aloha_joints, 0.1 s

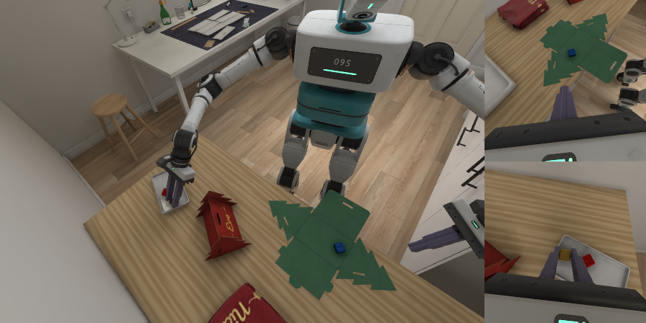R joints 48 51 -46 78 -136 66 39, 637 -447 31, 51 -17 -84, -31 -95 0, 29. L joints 42 62 -33 90 -88 79 -46, 520 328 103, 25 -47 -85, -88 -47 1, 0. Torso joints 350. Base. Camera 879 31 775, -54 -32 -78, -42 90 -9
[0.733, 1.081, -0.583, 1.573, -1.530, 1.381, -0.804, 0.00, 0.835, 0.889, -0.811, 1.363, -2.368, 1.153, 0.673, 0.23, 0.350, 0.000, 0.000, 0.000]

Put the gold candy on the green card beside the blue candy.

[0.732, 1.082, -0.582, 1.574, -1.530, 1.381, -0.804, 0.00, 0.844, 0.895, -0.808, 1.373, -2.363, 1.169, 0.672, 0.20, 0.350, 0.000, 0.000, 0.000]
